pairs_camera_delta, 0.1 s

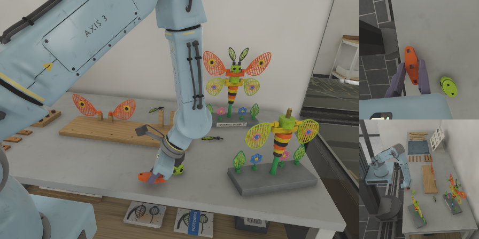R -71 145 648, -53 74 42, 8 -45 89, 27. Base. Camera 464, 4 -89 -45

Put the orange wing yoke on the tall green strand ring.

position x=+0 y=-8 z=-4 rotation rx=+0.0 ry=+0.6 rz=+0.3 grip=-2 | base forward=+0 left=+0 turn_left=+0.0
